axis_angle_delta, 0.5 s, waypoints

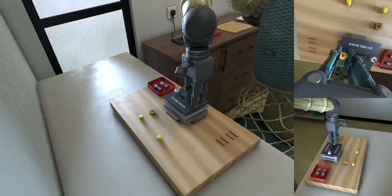R 700 170 123, 1 1 -100, 7 -100 -1, 20. Camera 982 591 504, -22 -77 -60, -93 35 -11

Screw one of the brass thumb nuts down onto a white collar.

position: 0.0 0.0 0.0; rotation: 0.00 0.00 -1.00 64.5; gripper: 0.0
